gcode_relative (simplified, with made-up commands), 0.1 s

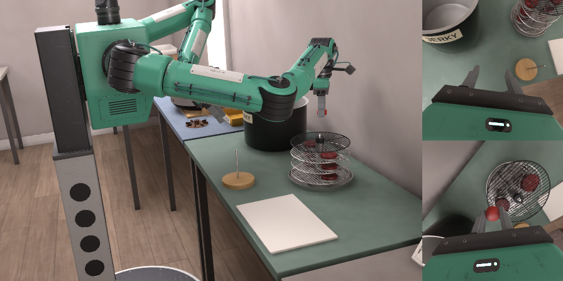R 691 -182 211, 0 0 -100, -53 -85 0, 30. L 403 30 182, 53 -21 -82, -37 -93 0, 60. Base. Camera -40 -1515 677, 23 91 -34, 96 -28 -8

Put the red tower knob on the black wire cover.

T1 G91 G1 X-7.5 Y-11.8 Z-4.0 A0.1 B0.1 C11.7 S20.9
